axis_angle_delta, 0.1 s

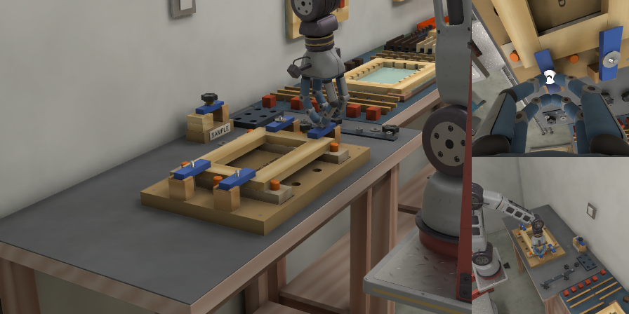R 659 -130 73, -3 -12 -99, 97 -25 0, 9, tips 18 -12 147, 18 13 147, -18 6 144, -18 -5 144. Base. Camera -60 1215 531, 55 -77 -34, -82 -57 -5

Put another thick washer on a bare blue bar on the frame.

position: 0.0 0.0 -0.5; gripper: 0.0; thumb: 0.0 1.6 -0.8; index: 0.0 -2.4 -1.2; middle: 0.0 -1.7 -0.9; ring: 0.0 1.7 -0.9
base: 0.0 0.0 0.0
